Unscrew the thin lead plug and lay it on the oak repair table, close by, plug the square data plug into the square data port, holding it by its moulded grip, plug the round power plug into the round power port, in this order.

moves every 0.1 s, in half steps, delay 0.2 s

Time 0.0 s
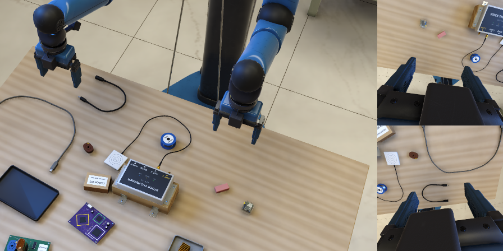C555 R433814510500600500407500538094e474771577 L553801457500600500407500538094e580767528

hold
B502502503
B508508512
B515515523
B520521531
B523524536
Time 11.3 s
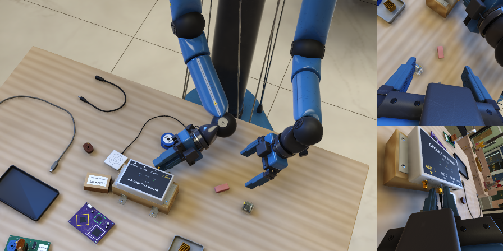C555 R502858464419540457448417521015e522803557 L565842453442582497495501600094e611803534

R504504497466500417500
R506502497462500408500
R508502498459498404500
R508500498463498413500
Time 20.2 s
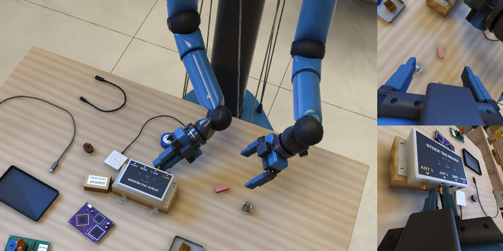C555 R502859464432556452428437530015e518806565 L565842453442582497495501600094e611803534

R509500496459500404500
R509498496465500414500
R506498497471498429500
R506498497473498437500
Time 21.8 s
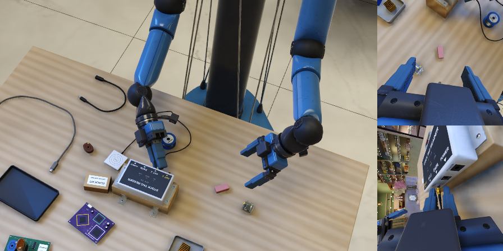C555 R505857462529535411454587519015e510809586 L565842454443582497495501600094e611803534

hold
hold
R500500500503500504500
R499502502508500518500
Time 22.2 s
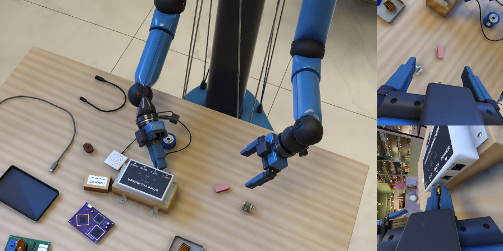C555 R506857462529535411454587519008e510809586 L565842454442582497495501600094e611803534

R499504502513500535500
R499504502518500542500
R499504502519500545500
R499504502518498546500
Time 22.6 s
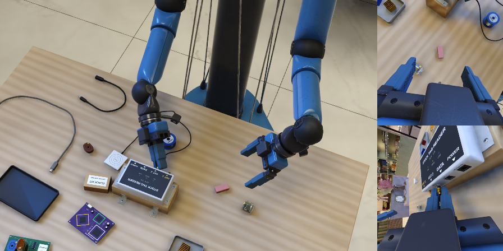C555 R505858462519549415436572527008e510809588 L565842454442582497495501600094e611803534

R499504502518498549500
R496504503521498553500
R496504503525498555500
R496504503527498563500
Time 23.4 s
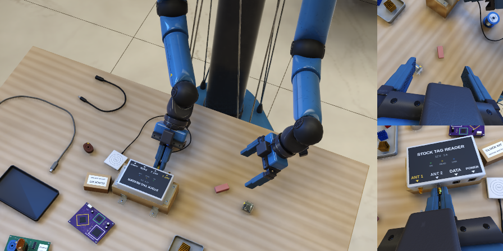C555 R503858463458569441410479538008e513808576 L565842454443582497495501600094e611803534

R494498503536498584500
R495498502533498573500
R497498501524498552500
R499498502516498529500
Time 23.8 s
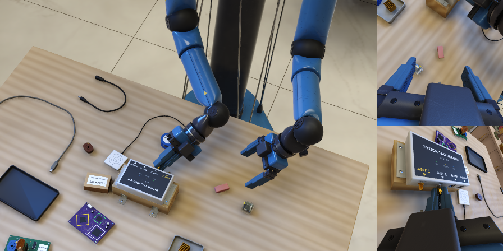C555 R502857464421543456443422525008e521804560 L565842454443582497495501600094e611803534

R500500500
hold
hold
R500500500500500500507
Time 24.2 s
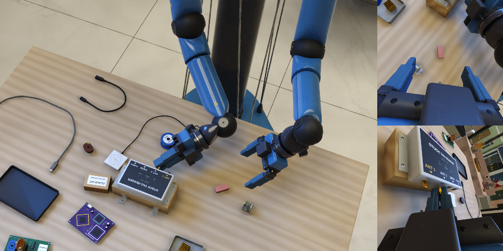C555 R502857464416536458454413519008e523802555 L565842454443582497495501600094e611803534

hold
hold
hold
hold
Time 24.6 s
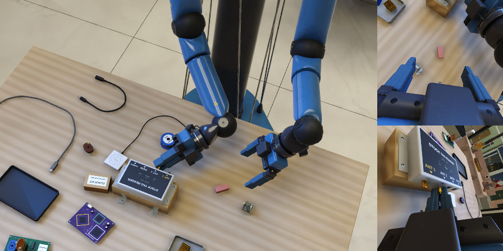C555 R502857464416535458454413519008e524802555 L565842454442582497495501600094e611803534

hold
R500502500496500491500
R500504500489500471500
R502504501481500448500
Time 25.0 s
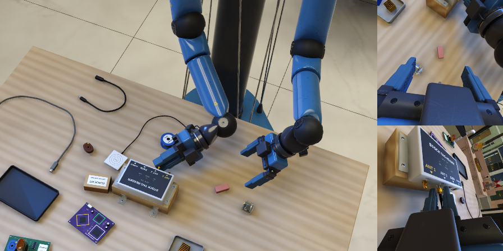C555 R502857464417537458451415520015e523802556 L565842453442582497495501600094e611803534

R504504500470500426500
R505506498463500413500
R506504497460498407500
R508500498461498405500
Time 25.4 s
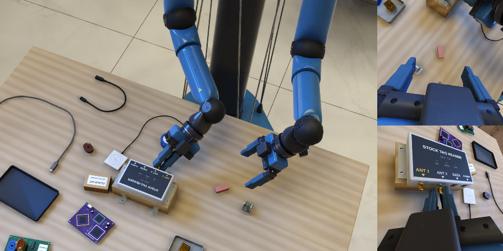C555 R503859464444564447417457535015e515807571 L565842454442582497495501600094e611803534

R508498498466500417500
R506498497472500432500
R506498497473500437500
R505498498475500443500
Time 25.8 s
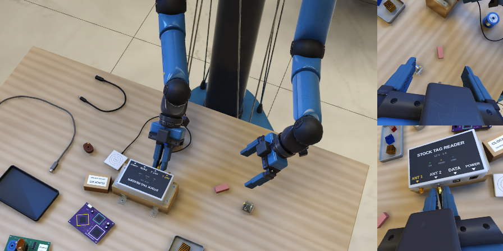C555 R504859463489569428410524537015e510809584 L565842454442582497495501600094e611803534

R504498500478500449500
R504498500481500453500
R504496497481500453500
R503496499482500454500
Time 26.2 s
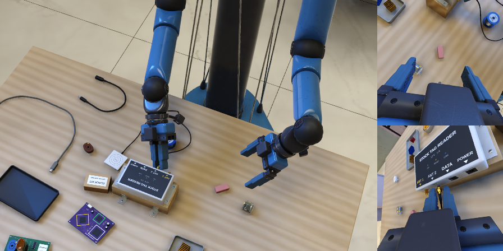C555 R505858463514555417428563530015e510809588 L565842454442582497495501600094e611803534

R503496499483498456500
R503496499484500466491
R501496498492500482500
hold
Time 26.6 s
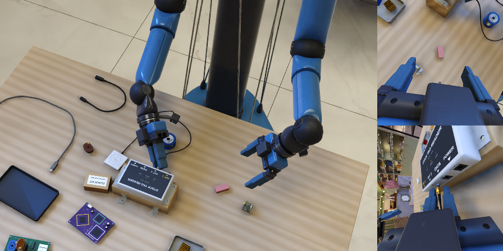C555 R505858462528537411452585520015e510809587 L565842454443582497495501600094e611803534

hold
hold
hold
R499500502502500505500
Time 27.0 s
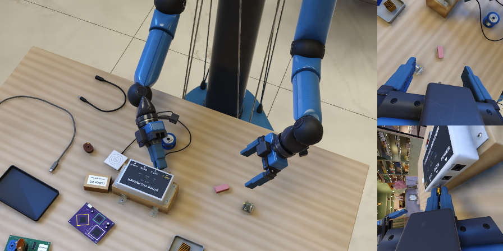C555 R506857462529535411454587519008e510809586 L565842454442582497495501600094e611803534

R499502502508500523500
R499504502515500538500
R499504502519500545500
R499504502519500545500
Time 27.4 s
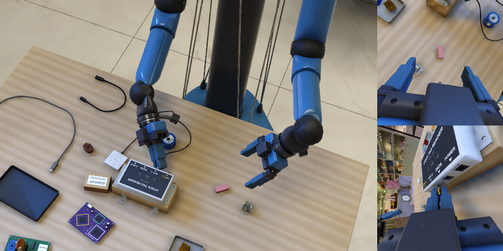C555 R505858462523545414440577524008e510809587 L565842454442582497495501600094e611803534

R499504502519500545500
R498504503518498549500
R498504503521498553500
R498504503524498557500
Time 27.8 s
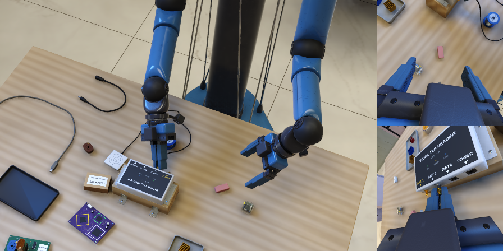C555 R505858463502563422418546534008e510809587 L565842453442582497495501600094e611803534

R496504503528498566500
R495504504533498576500
R494502503535498581500
R494500503536498584500
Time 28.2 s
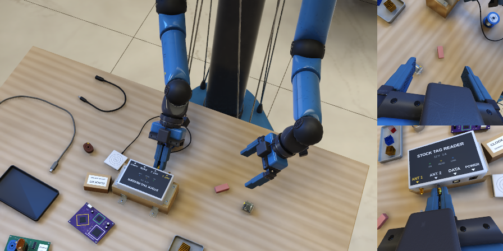C555 R503858463467570437408493539008e512808579 L565842454443582497495501600094e611803534

R494500503538498585500
R494498503538498585500
R496498503530498569500
R499498502522498547507
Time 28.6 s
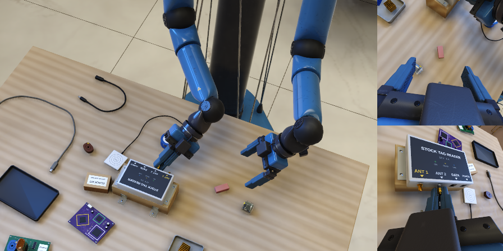C555 R502858464426549454435429528008e519805563 L565842454443582497495501600094e611803534

R499498502514498524500
R499500502507498508500
hold
hold
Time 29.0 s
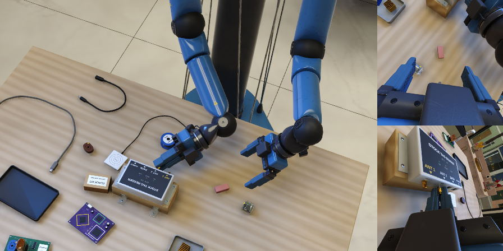C555 R501857464416535458454413519015e523802556 L565842453443582497495501600094e611803534

R502502501496500486500
R503504499487500465500
R503506499476500443500
R503506499469500423500
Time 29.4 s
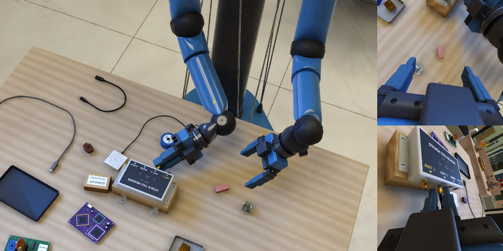C555 R502858464421543456443421523015e521804560 L565842453442582497495501600094e611803534

R505504498464500412500
R508502498461500405500
R509500496461500405500
R506498497467500420500
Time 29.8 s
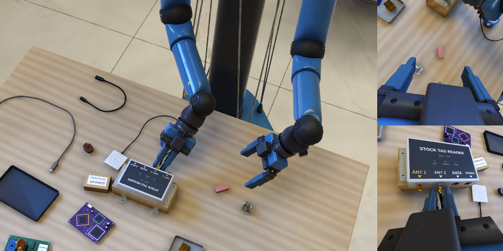C555 R503859464459570441410479537015e512808576 L565842454442582497495501600094e611803534

R506498497472500434500
R506498497474500440500
R505498498476500443500
R503498499478500449500
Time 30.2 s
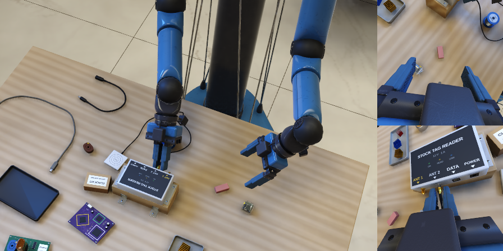C555 R505858463498566424415538536015e510809586 L565842454442582497495501600094e611803534

R503498499481500453500
R503496499481500453500
R505496498480500454500
R505496498482500458500
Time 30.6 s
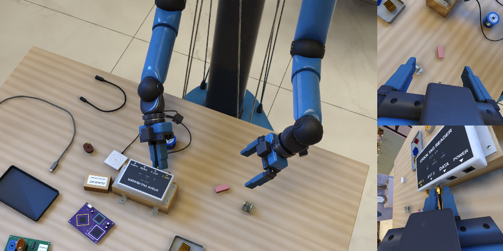C555 R505858463519549415436572527015e510809588 L565842454442582497495501600094e611803534

R503494499488500468491
R500496500493500484500
hold
hold
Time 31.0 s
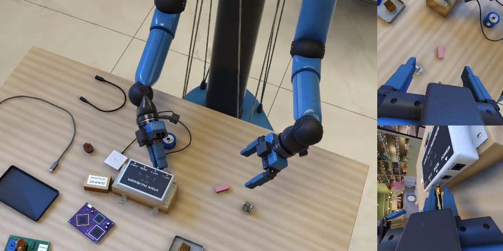C555 R505857462529535411454587519015e510809587 L565842454443582497495501600094e611803534

hold
hold
R500502500504498509500
R499502502511498526500
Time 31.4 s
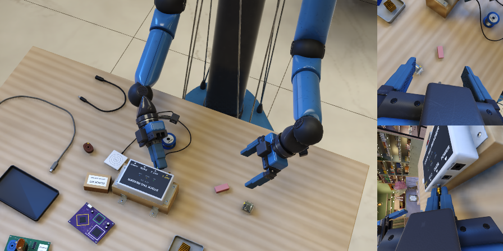C555 R506857462529535411454587519008e510809587 L565842454442582497495501600094e611803534

R499504502517500539500
R499504502519500545500
R499504502519500545500
R499504502518500546500
